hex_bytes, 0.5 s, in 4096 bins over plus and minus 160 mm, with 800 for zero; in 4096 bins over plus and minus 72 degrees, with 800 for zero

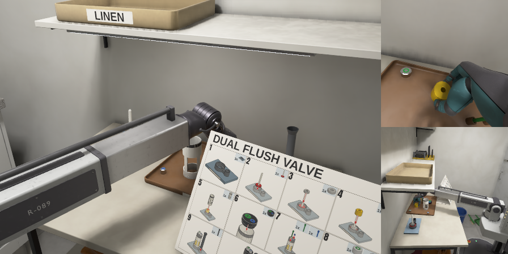R 84 627 1066, -15 97 19, 77 -1 64, 20, tips 15 17 122, 16 72 123, 6 33 79, -8 29 71, -16 30 62. Base. Camera 661, -1 44 90, 100 1 0

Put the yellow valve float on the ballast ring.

A2D6F76108087FD7DDF2C8008008008008008008017ED7C18037EF7C680080C7D9800800800
